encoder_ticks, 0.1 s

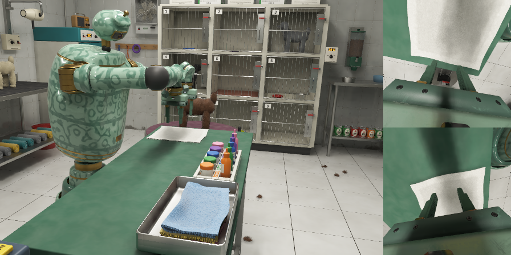R joints 106 2 -92 100 -121 106 -25, 400 68 90, 0 0 -100, -100 1 0, 49. L joints 74 62 -56 130 133 -130 22, 403 266 92, 1 -1 -100, -100 -1 -1, 49. Torso joints 237. Base. Camera 788 -1376 430, -20 95 -24, 98 21 3
3249,2066,999,3180,673,3251,1762,49,2893,2757,1407,3531,3559,565,2293,49,237,0,0,2048

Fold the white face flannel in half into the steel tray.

3231,2069,985,3186,660,3235,1773,49,2856,2754,1412,3533,3515,584,2276,49,237,0,0,2048
